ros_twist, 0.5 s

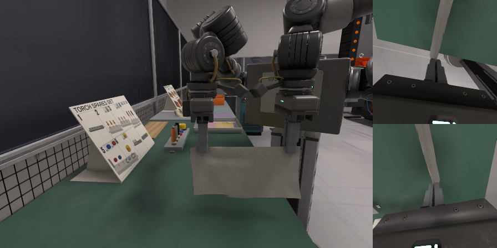R 635 -81 185, -1 0 -100, 86 52 -1, 2. L 530 87 186, 0 0 -100, -86 -52 0, 2. Base. Camera 1019 168 349, -77 -60 -23, -61 79 -3

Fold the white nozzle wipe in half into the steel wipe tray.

right_twist: {linear: {x: -0.001, y: 0.000, z: 0.000}, angular: {x: 0.00, y: 0.00, z: 0.00}}
right_gripper: {position: 0.000}
left_twist: {linear: {x: 0.000, y: 0.000, z: 0.000}, angular: {x: 0.00, y: 0.00, z: 0.00}}
left_gripper: {position: 0.000}
cmd_vel: {linear: {x: -0.267, y: 0.000}, angular: {z: 0.003}}
